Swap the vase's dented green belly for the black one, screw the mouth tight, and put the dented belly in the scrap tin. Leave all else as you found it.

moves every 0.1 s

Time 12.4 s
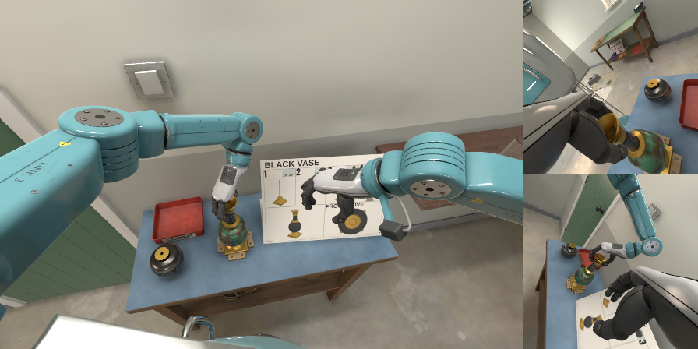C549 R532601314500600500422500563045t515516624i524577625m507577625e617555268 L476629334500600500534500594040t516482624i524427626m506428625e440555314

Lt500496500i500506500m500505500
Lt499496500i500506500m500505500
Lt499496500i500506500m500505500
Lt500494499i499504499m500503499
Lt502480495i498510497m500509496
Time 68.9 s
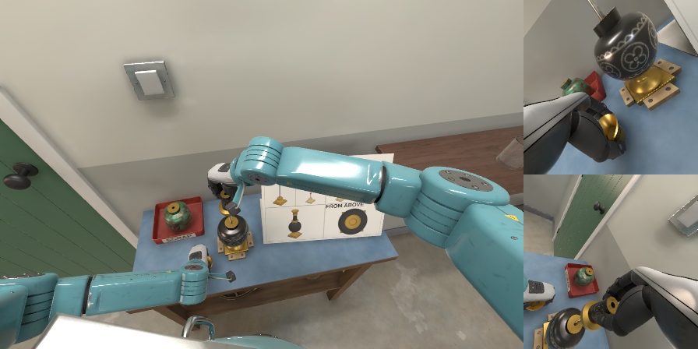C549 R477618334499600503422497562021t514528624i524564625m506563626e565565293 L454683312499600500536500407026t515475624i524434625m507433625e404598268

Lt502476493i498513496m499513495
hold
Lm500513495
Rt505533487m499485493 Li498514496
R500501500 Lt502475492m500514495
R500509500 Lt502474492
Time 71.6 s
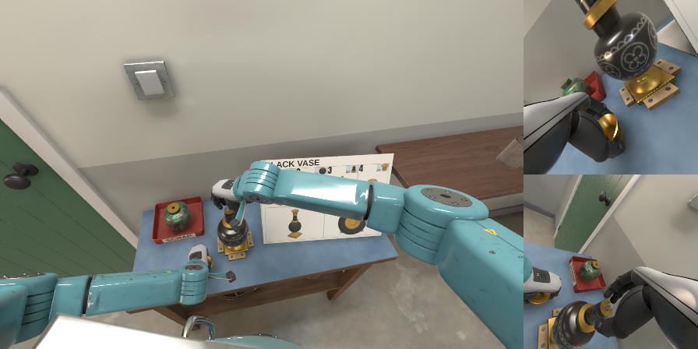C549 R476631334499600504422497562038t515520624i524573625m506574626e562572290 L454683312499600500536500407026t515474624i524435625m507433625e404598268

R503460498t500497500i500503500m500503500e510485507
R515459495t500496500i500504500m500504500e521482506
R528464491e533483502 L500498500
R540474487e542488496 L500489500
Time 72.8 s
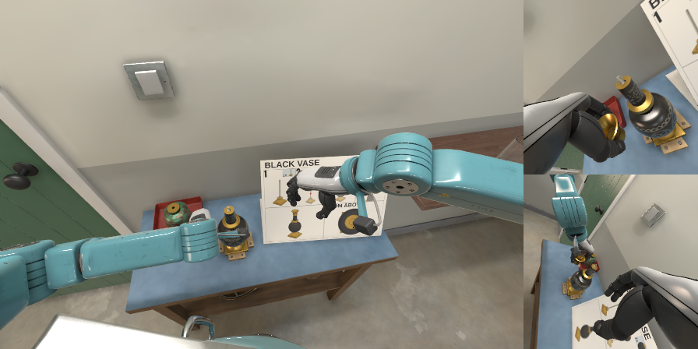C549 R527603317499600501422499563046t515517624i524577625m506578626e612556274 L464643322499600500546500411025t515474624i524435625m507433625e403592278

R527493491 L523450521500492500500e530498527
R515497495 L519458518500494500500e526496524
R507499498499500499500 L515467515500495500500e519485528
R503499499 L514472513500496500500e511463542
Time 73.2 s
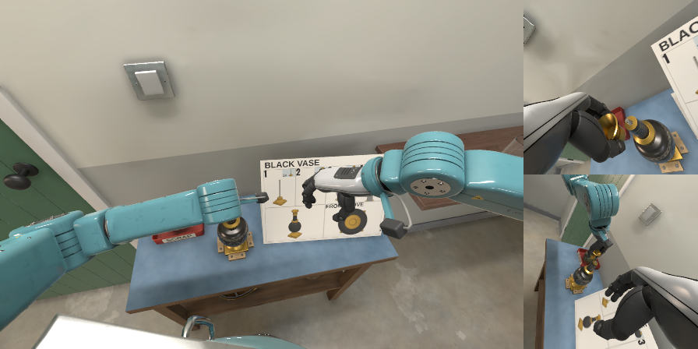C549 R533602315500600500422500563046t515517624i524577625m506578626e618553269 L472626329500600500554500416025t515474624i524435625m507433625e414589289

L512475513500496500500e510454543
R501500500 L511481514500495501500e513463532
L512490511500496500500e514476520
L507502506e508488510
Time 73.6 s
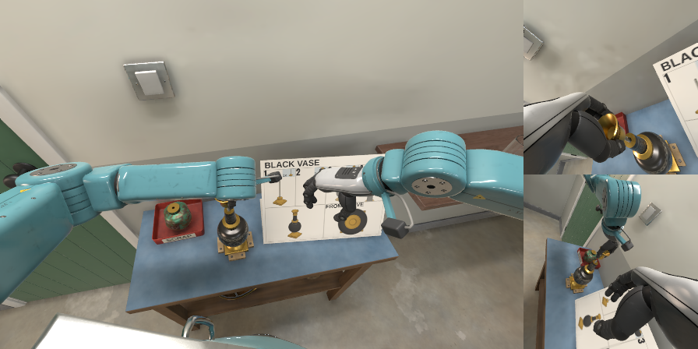C549 R533601315500600500422500563046t515517624i524577625m506578626e618553268 L476620333499600500559500419025t515474624i524435625m507433625e419573303

L502509502e502498502
L500508500e500502499
L500504500
hold
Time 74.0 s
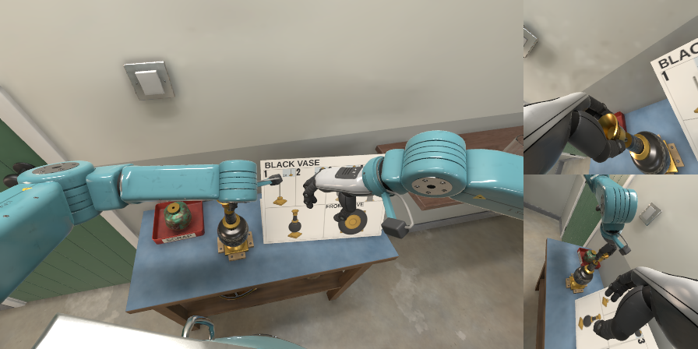C549 R533601315500600500422500563046t515517624i524577625m506578626e618553268 L477623334500600500559500419025t515474624i524435625m507433625e420573304

hold
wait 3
L499503500
L498506500
L499507500
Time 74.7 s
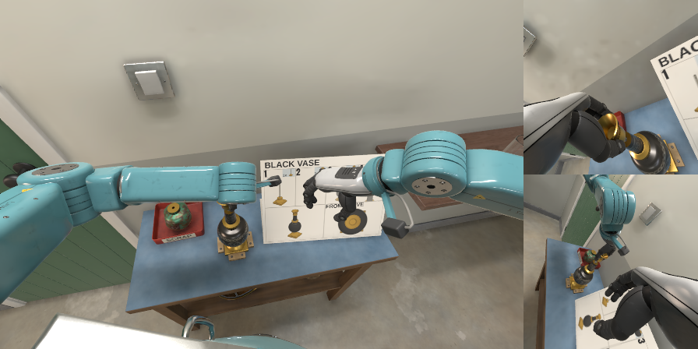C549 R533601315500600500422500563046t515517624i524577625m506578626e618553268 L476624334499600500559500419025t515474624i524435625m507433625e419574303

L500507500
L500507500
L500506500
hold
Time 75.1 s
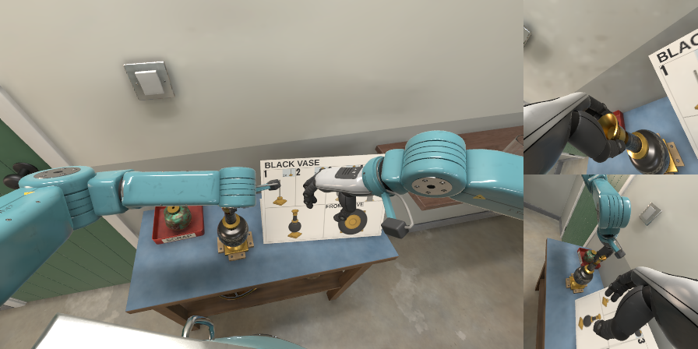C549 R533601315500600500422500563046t515517624i524577625m506578626e618553268 L476627334499600500559500419025t515474624i524435625m507433625e419575303

hold
hold
L500503499
L500506499500503500500
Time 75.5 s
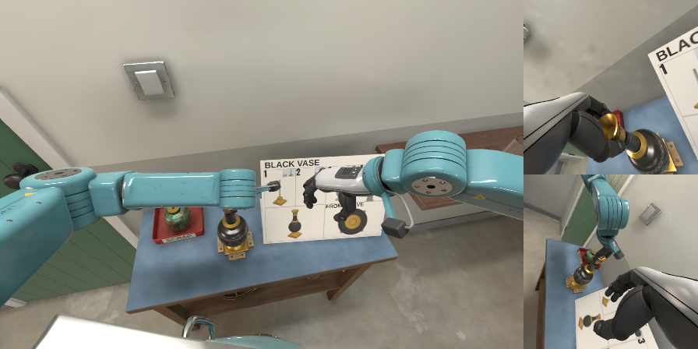C549 R533601315500600500422500563046t515517624i524577625m506578626e618553268 L476628334500600500558500419025t516474624i524435625m507433625e419575302

L500504499500521500500
L500502499499541499500e465481496
L500502499498551499500
L500502499498553499500
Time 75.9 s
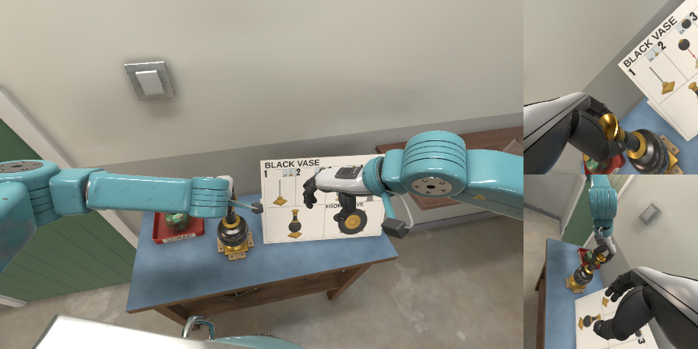C549 R533602315500600500422500563046t515517624i524577625m506578626e618553269 L476628334499600501504501400025t516474624i523435625m507433625e408569301

L500502499498553500500e461474488
L500503499498553500500
L499503499497551500500
L498503498497548500500e488471501
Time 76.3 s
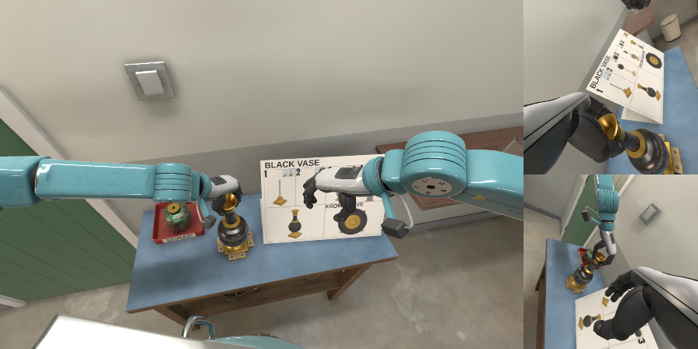C549 R533602315500600500422500563046t515517624i524577625m506578626e618553269 L476629334499600501433500425025t516474624i523435625m507433625e394559297

L499503499498540500500
L500503499498531500500e507470513
L500503499498526501500
L499503499498524501500
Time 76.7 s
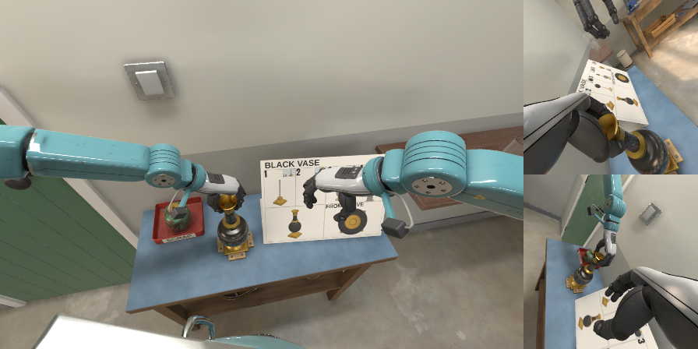C549 R533602315500600500422500563046t515517624i524577625m506578626e618553269 L476628334501600501407501463025t516474624i523435625m507433625e395547300

L499503500498525502500e511494509
L500503500499526502500e507514503
L500503500499528502500e505525499
L499503500499528502500
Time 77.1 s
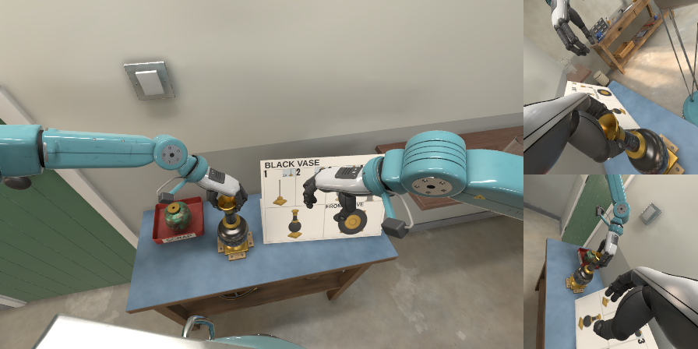C549 R533602315500600500422500563046t515517624i524577625m506578626e618553269 L476628334501600501400501500025t516474624i523435625m507433625e397550302

L499503500499535502500
L499503500499545502500
L500503500499552501500
L500503500500553501500
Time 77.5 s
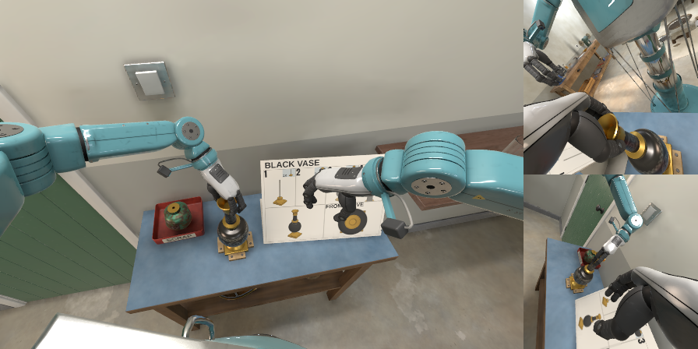C549 R533602315500600500422500563046t515517624i524577625m506578626e618553269 L476628334502600499422502562025t516474624i523435625m507433625e408556306

L500503500501553502500
L501503500501553502500e553499517
L501503500501553502500
L501503500501553502500t501471489i498516494m498516493e548494509
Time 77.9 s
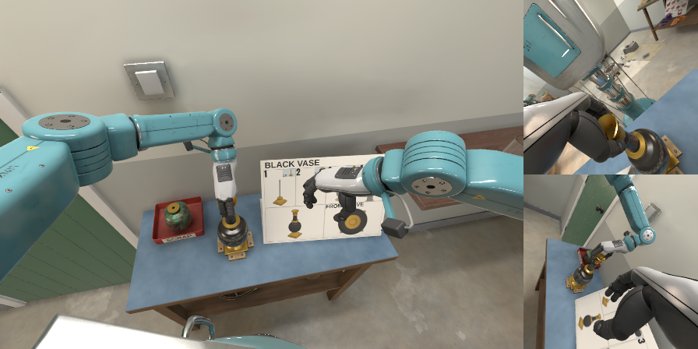C549 R533602315500600500422500563046t515517624i524577625m506578626e618553269 L476628334502600499488501599025t516474624i524435625m507433625e428557313

L501503500501554502500t500486497i499508498m499508498
L501503500501553501500t500501500i500499500m501500500
L501503500501538501500m501499500e519494501
Lt500501500i500498500m501498500
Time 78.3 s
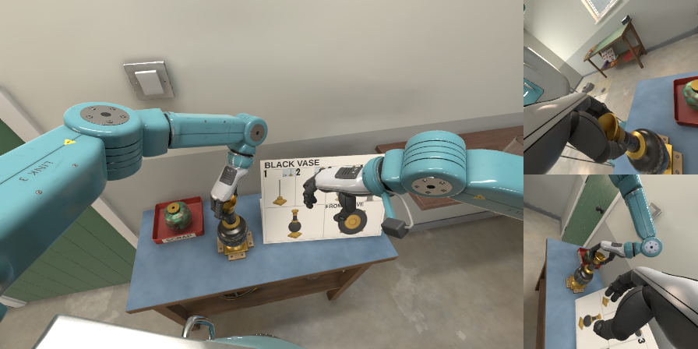C549 R533601315500600500422500563046t515517624i524577625m506578626e618553269 L476629334500600499548501588029t517477624i524433626m507432625e442554314

L500501500501504500500t499501500i500498500m500498500
L500500500501500500500t499503500i500497500m500496500
L500499500500484500500t499506500i500493500m500494500
L500498500500461500500t499505500i500494500
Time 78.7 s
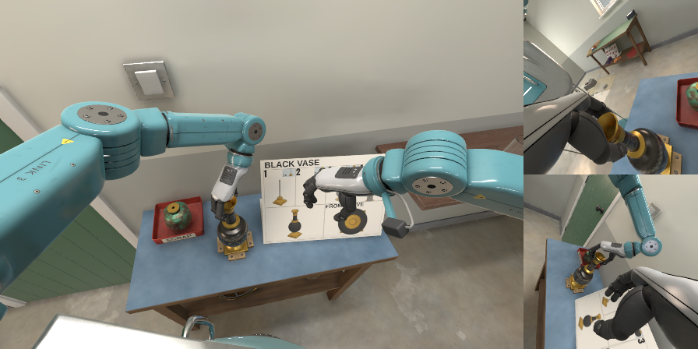C549 R533601315500600500422500563046t515517624i524577625m506578626e617553269 L476629334500600500533500594038t516481624i524427626m507427625e441554314

L499499500500448500500t499502500i500497500m500498500e469504498
L499499500500445500500
L500500499500444500500t500499500
L500500499500444500500e449499488
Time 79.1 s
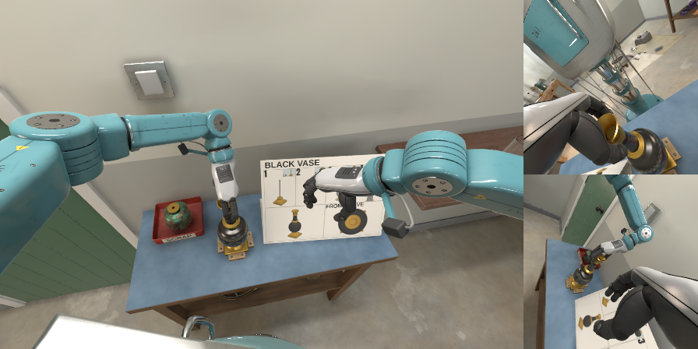C549 R533601315500600500422500563046t515517624i524577625m506578626e618553268 L476629334499600500454500589040t515481624i524426626m507426625e425556312

L500499500500444500500
L500499500500444499500
L500500499500445499500e454492480
L500500500500446500500e464484484
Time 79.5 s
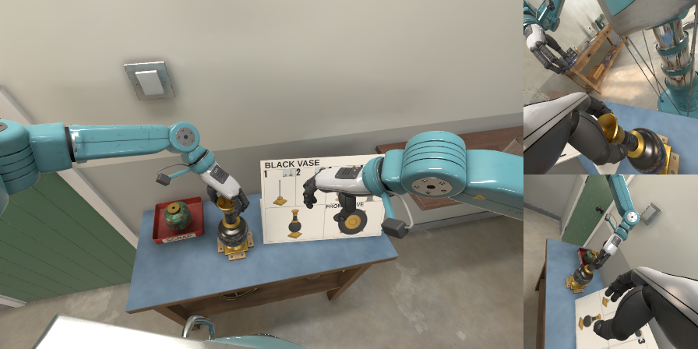C549 R533602315500600500422500563046t515517624i524577625m506578626e618553268 L476629334498600500404498526040t515481624i524426626m507426625e404554305

L500499500500454499500e476479490
L501499499501465498500
L500500499501473499500
L500500498500475500500
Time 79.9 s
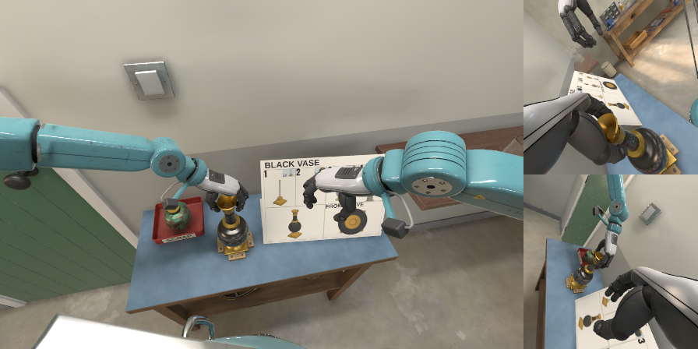C549 R533602315500600500422500563046t515517624i524577625m506578626e618553268 L476629334499600500403499476040t515481624i524426626m507426625e397545302

L501499498499474500500e491506493
L502499499499471499500e486527485
L500500501500467500500e488537482
L499500502501465500500
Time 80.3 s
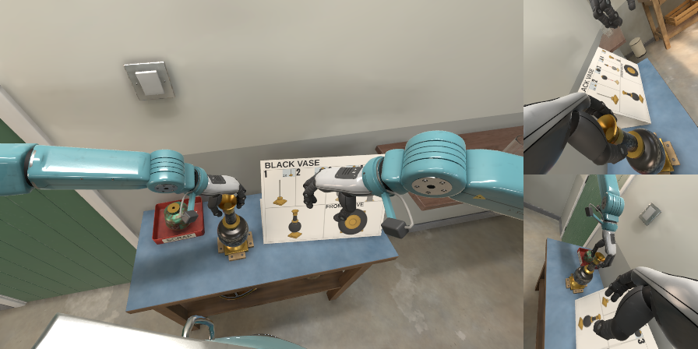C549 R533602315500600500422500563046t515517624i524577625m506578626e618553269 L476629333499600498423499436040t515481624i524426626m507426625e393554297

L499500502501458500500
L500500502501449500500
L501499502501444500500
L501499501501444501500t500499500i500503500m500502500
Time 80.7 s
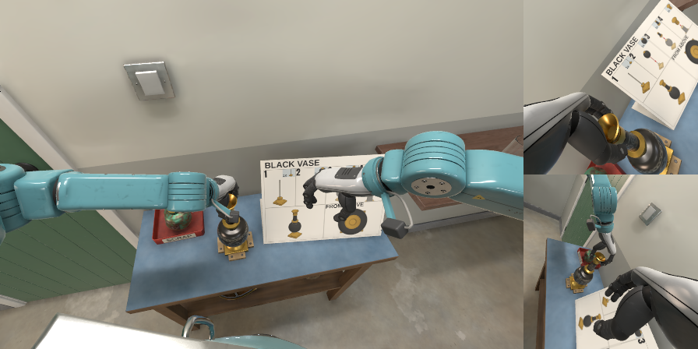C549 R533602315500600500422500563046t515517624i524577625m506578626e618553269 L476628334501600499487499401040t515481624i524426626m507426625e399567296

L500500500500444501500t500496500i500506500m500505500e545528513
L500501500500446501500
L501501499500458501500t500496500i500506500m500505500
L501500499500473502500t500502500i500506500m500505500
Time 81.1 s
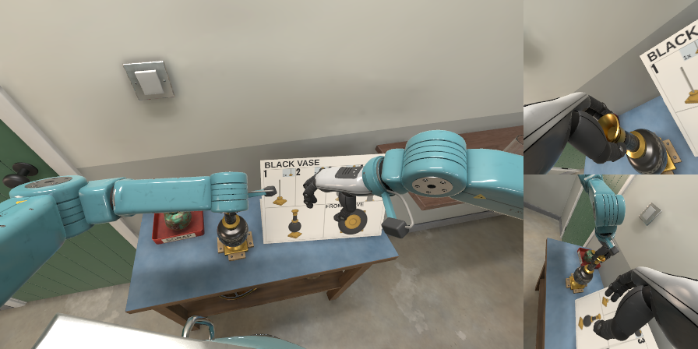C549 R533601315500600500422500563046t515517624i524577625m506578626e618553268 L476628334501600500553499415031t515478624i524432626m507431625e416577300

L500500499500487502500i500503500m500505500
L500501499499496501500t501490498i499505498m499505498
Lt502475494i498511496m499510496
Lt503464488i497517494m499515493
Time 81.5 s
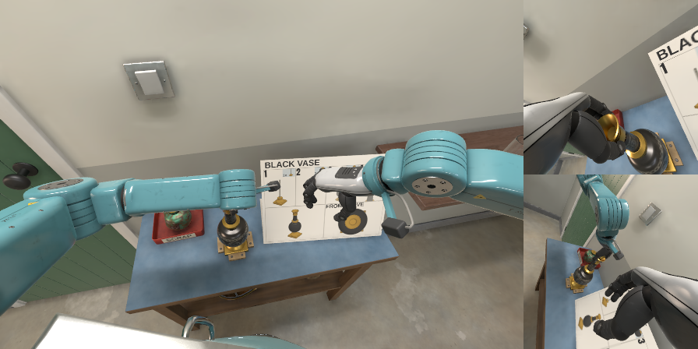C549 R533601315500600500422500563046t515517624i524577625m506578626e618553268 L476628334500600500559500420027t516476623i524434625m506433625e419579300

L500500499500507500500t503468489m499516493
L500500500500515500500t502469488i497520493m499518492e487491501
L500500500500531500500
L500500500499546500500
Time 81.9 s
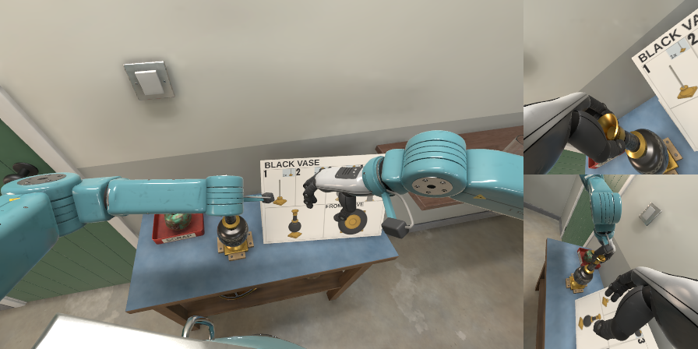C549 R533601315500600500422500563046t515517624i524577625m506578626e618553269 L476628334499600501530501405025t516474623i524434625m505433625e414576300

L500500500499554499500e454473491
L500500500499557499500
L500500499498557500500
L500500499498556500500e474469494
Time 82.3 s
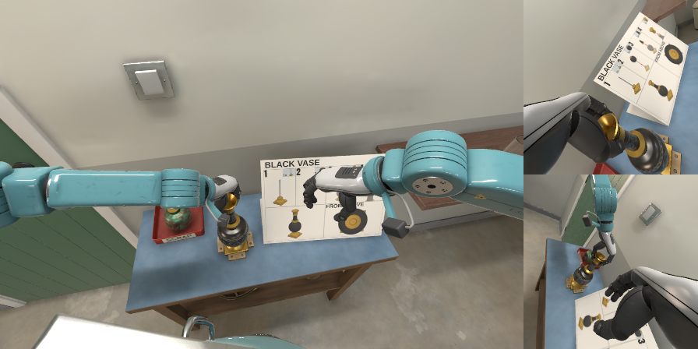C549 R533601315500600500422500563046t515517624i524577625m506578626e618553268 L476628334499600500459500409025t516474623i524434625m505433625e396564296

L500500499499548499500e485467501
L500500499499540499500
L500500499498535500500
L500500499498532501500
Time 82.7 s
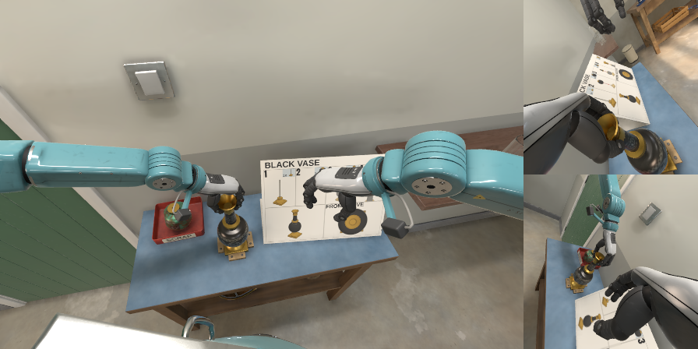C549 R533602315500600500422500563046t515517624i524577625m506578626e618553268 L476628334500600500410500456025t515474623i524434625m505433625e393552297

L500500500499530501500
L500500500500530501500
L500500500500531501500e509512504
L500501501500537501500
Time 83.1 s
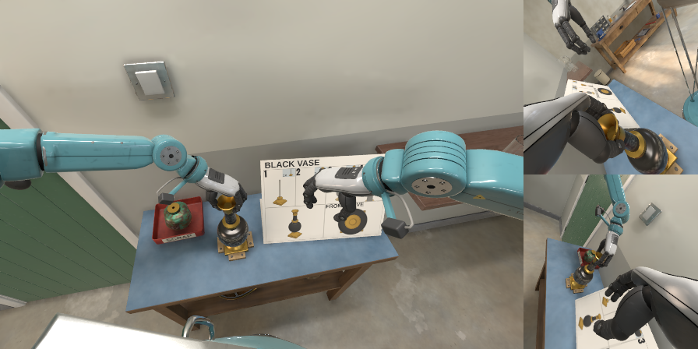C549 R533601315500600500422500563046t515517624i524577625m506578626e618553269 L476628334500600500400500500025t515473623i524434625m505433625e396551301

L500500500500545501500
L500500500500551501500
L501501500500555501500t501470489
L501500500500556501500
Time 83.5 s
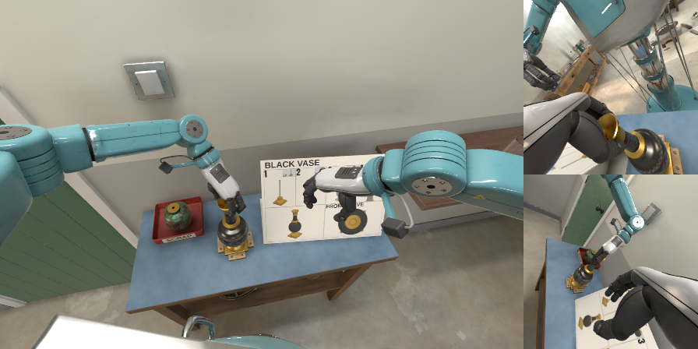C549 R533601315500600500422500563046t515517624i524577625m506578626e618553268 L476628334501600499428501569025t515474623i524435625m505434625e410558307

L501500500501557501500
L501501500501557501500e554495515
L501501500501556501500t501471490i497519493m500516493
L501500501502556501500t500485496i499509497m500508497e544491508
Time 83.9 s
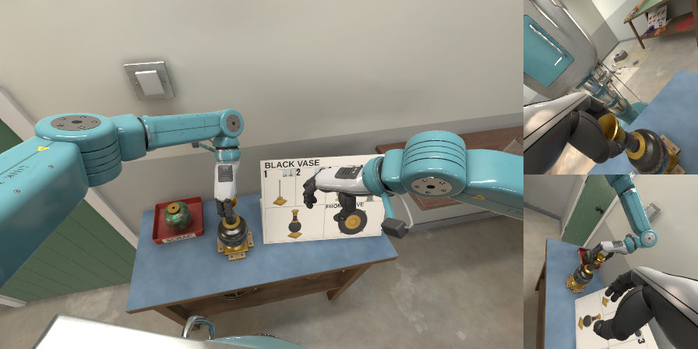C549 R533602315500600500422500563046t515517624i524577625m506578626e618553268 L476628334501600498502502600025t515474623i524435625m505434625e431557313

L500500501502557501500t500501500i500499500m500500501
L500500501501543501500m500499500
L500500500501520501500t500501500i500498500m500498500
Lt499501500i500498500m500498499
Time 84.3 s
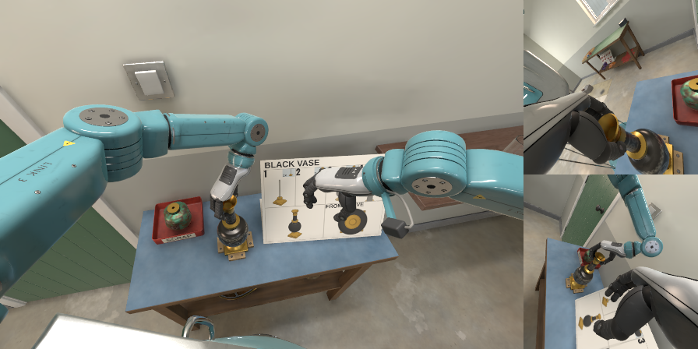C549 R533601315500600500422500563046t515517624i524577625m506578626e618553268 L476628334500600498549501587030t516477624i524432625m505432625e441555314

Lt499502500i500497500m500497500
Lt499505500i499494500m500495500
Lm501495500
Lt499503501
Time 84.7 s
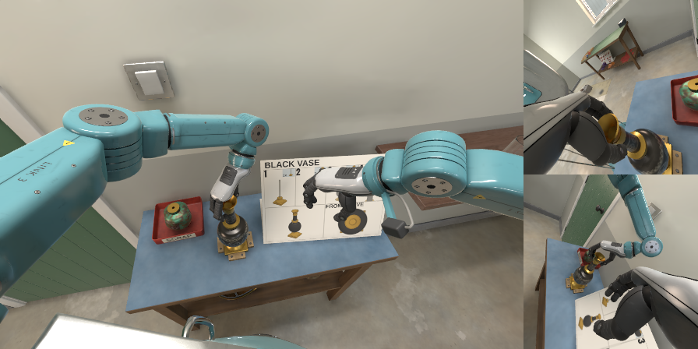C549 R533601315500600500422500563046t515517624i524577625m506578626e618553269 L476628334500600499549501587040t515481624i524427625m506427625e441555314

L500501501500491500500t500500501
L500501501501470500500e488502500
L500501500501453500500
L500500500500445500500
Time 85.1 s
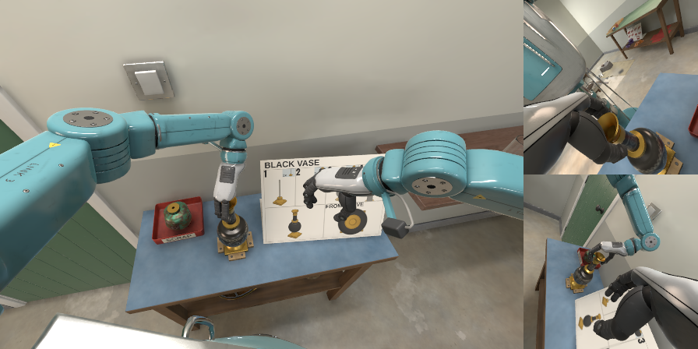C549 R533601315500600500422500563046t515517624i524577625m506578626e618553268 L476629334500600500502500600040t515481625i524426625m506426625e436556314

L499500500499444500500e457503493
L499500500500444500500
L500500500500444500500
L500500499500444499500e448497482
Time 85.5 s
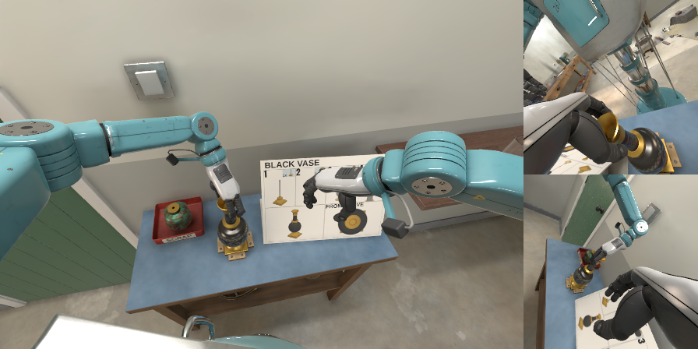C549 R533602315500600500422500563046t515517624i524577625m506578626e618553268 L476629334499600500427499569040t515481625i524426625m506426625e416557309

L500499499500445499500
L500499500500446499500
L500500499501449499500e468481486
L501499499501459499500
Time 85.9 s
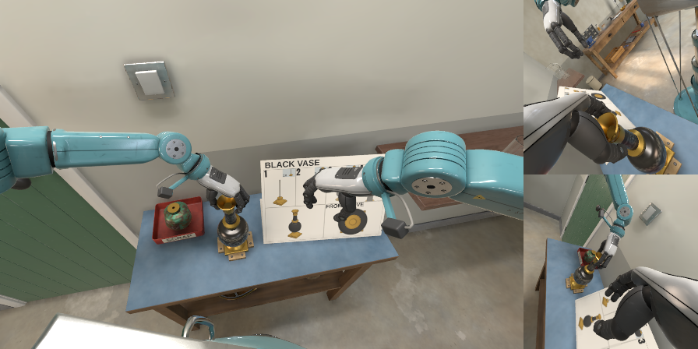C549 R533602315500600500422500563046t515517624i524577625m506578626e618553269 L476629334499600500400499506040t515481625i524426625m506426625e399552302

L501499499500468499500
L500500499499471499500e493493496
L501500498499471499500e490508491
L501500498500469500500e488525485
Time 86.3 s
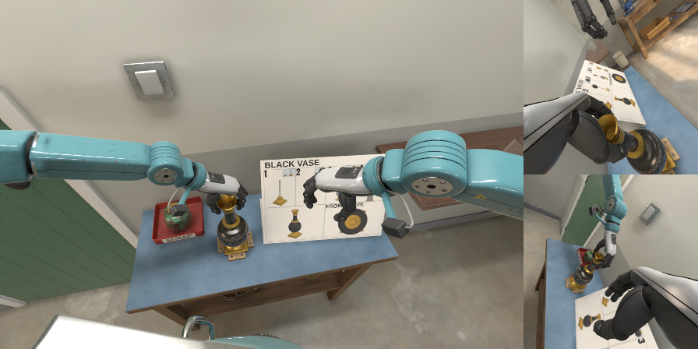C549 R533601315500600500422500563046t515517624i524577625m506578626e618553268 L476629334500600499408499462040t515481625i524426625m506426625e395549300

L500500500501466500500e491536482
L500499502501462500500e497540482
L500499502501455500500
L500500502501448500500
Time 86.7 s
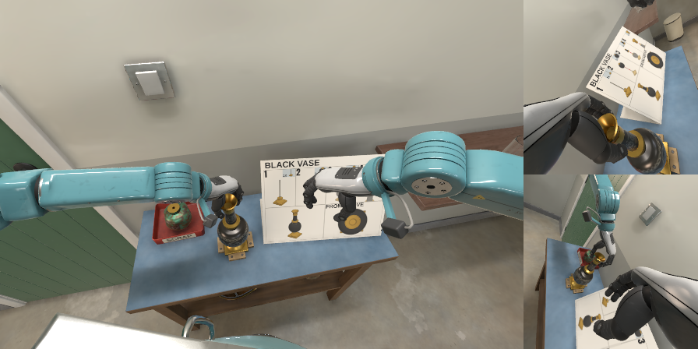C549 R533602315500600500422500563046t515517624i524577625m506578626e618553269 L476629334500600499451499413040t515481625i524426625m506426625e394565293

L500500502501444500500
L500500501500443501500t500496500i500503500m500503500
L500500500500444501500t500494500i500505500m500504500
L501500500500448501500t500494500m500504500e548524509
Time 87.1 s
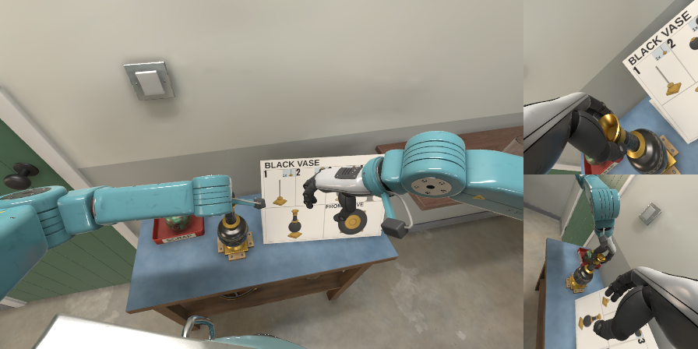C549 R533602315500600500422500563046t515517624i524577625m506578626e618553269 L476629334501600500531499405034t515478625i524430625m506429625e409579295

L501500500500461501500t500500499i500505500m500504500
L501500500500476502500t501501500i500505500m500504501
L500501500500488502500i500505500m500504500
Li500501500m500502500
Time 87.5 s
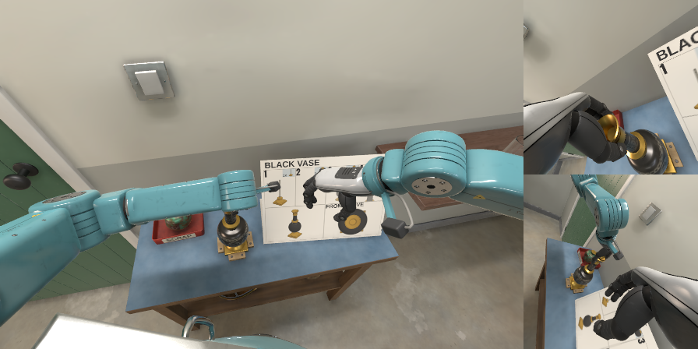C549 R533601315500600500422500563046t515517624i524577625m506578626e618553268 L476629334500600500559500419031t515479625i524434626m506432626e420583297

L500500499t501485497i499505499m500505498
L500500499499502500500t502472491i498512496m500511495
L500500499499508500500t503464487i498517494m499516493
L500500500500518500500t502468488i498518494m499517493
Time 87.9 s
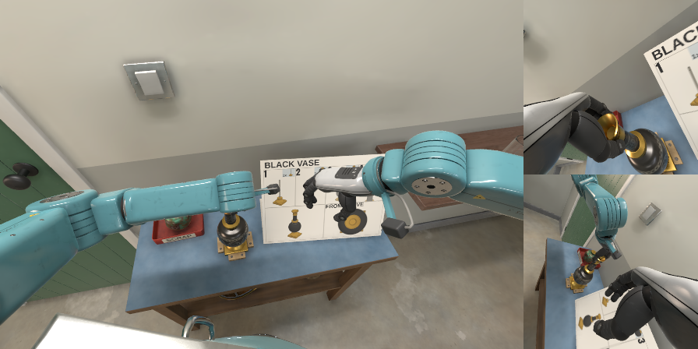C549 R533602315500600500422500563046t515517624i524577625m506578626e618553268 L476629334499600500553500415025t516473623i524434625m506433625e419583297

L500500500500534499500t502468488i498519493m499518492
L499500500499548499500e455475496
L499500500499555500500
L500500500499557500500
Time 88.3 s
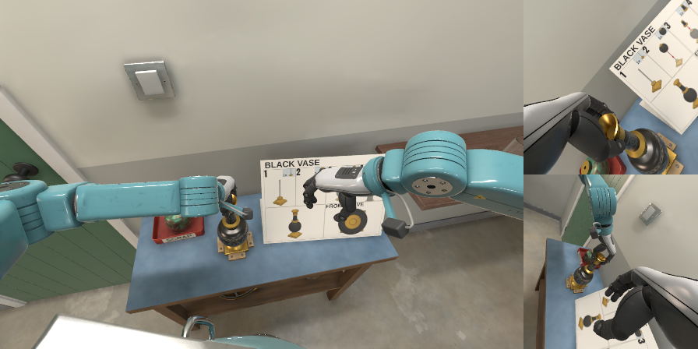C549 R533601315500600500422500563046t515517624i524577625m506578626e618553269 L476629334499600500496500400024t516473624i525435625m505433625e403574295

L500500499498557500500
L500500499498555499500e475467498
L500500500499547499500e486466505
L500500500499540499500
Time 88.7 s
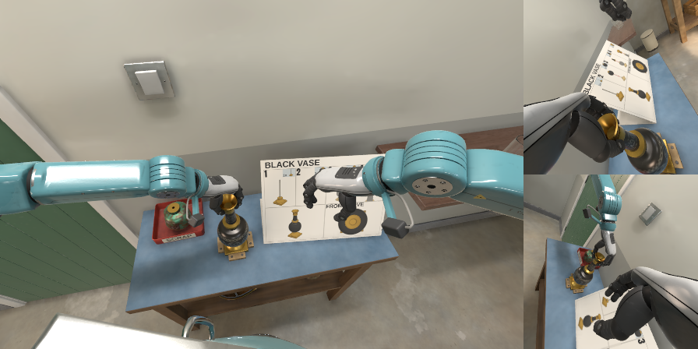C549 R533601315500600500422500563046t515517624i524577625m506578626e618553268 L476629334500600501422500438024t516473624i525435625m505433625e392561293

L500500500498537500500
L500500500499535501500
L500500501500534501500
L500500501499534501500
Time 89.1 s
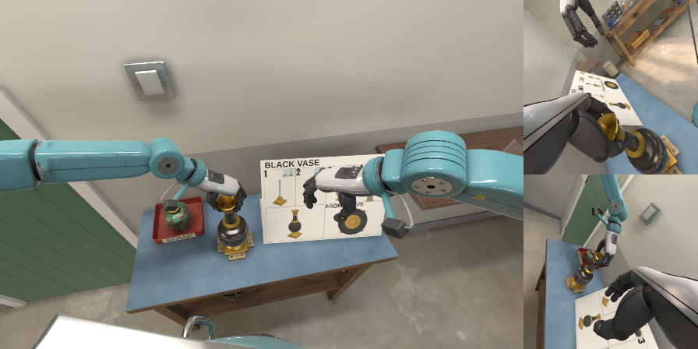C549 R533601315500600500422500563046t515517624i524577625m506578626e618553269 L476629334500600500401500484024t516473624i525435625m505433625e394554298

L500500501499538501500
L501500500500545501500e526507516
L501500500500550501500
L501500500500553501500
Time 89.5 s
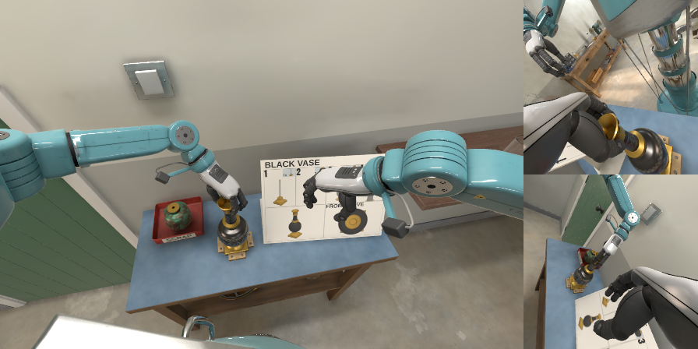C549 R533601315500600500422500563046t515517624i524577625m506578626e618553269 L476628334501600500409501540024t516473624i525435625m505433625e404557304

L501500500500556501500e551503521
L501500500500557501500
L501500500500557502500
L501500500501557502500i495520493m500517493e550495511
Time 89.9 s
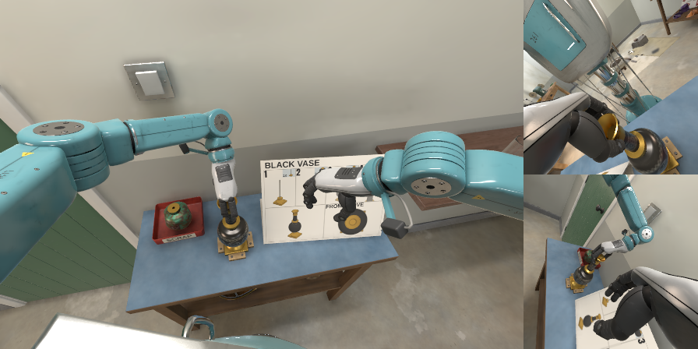C549 R533602315500600500422500563046t515517624i524577625m506578626e618553269 L476629334501600499468501595024t516473624i525435625m505434625e426559311

L501500500501557501500t501482495i497511497m501510497
L501500499501557501500t500498500i500501500m500501500
L501500499501546501500t500501500i501500500m500499500
L500500499501524501500t499501500i501499500m500499500e512495502
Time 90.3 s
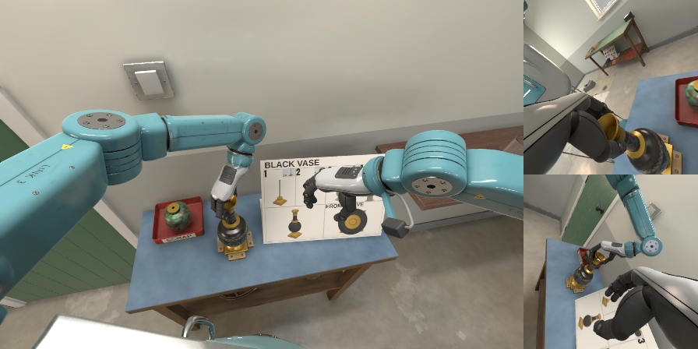C549 R533601315500600500422500563046t515517624i524577625m506578626e618553269 L476629334501600499547501588028t517476624i525433626m505432625e440557314

Lt499501499i500498499m500498499
Lt499502500i500498500m500498500
L500501500501490501500t499505500i500493500m500494500
L500501500500469501500t499505500i499494500
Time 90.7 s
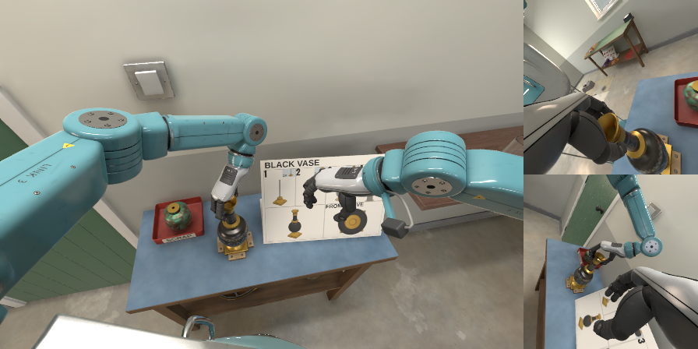C549 R533602315500600500422500563046t515517624i524577625m506578626e618553269 L476629334500600500538500593036t516479624i525428625m505428625e441556314

L499501500500451500500t499503500m501497500
L499500500500445500500m501499500e462504496
L499500500500444500500i499500500
L500499500500444500500
